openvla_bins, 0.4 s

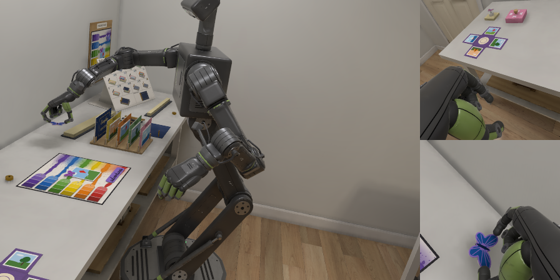R -629 -67 1647, -10 98 18, -96 -4 -28, 33, tips 15 14 109, 16 79 109, 6 45 62, -10 43 56, -22 41 51. L -116 153 1137, -38 74 56, 74 -12 66, 19, tips 15 -24 124, 15 -71 125, 7 -43 74, -10 -40 66, -21 -39 59. Base. Camera 727, 16 -92 -36

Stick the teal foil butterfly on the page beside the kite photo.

136 134 118 131 111 121 47 128 128 128 128 128 128 128 128 128 128 128 128 128 128 128 128 128 128 128 128 128 49 128 128 128 128 128 128 128 128 128 128 128 128 128 128 128 128 128 128
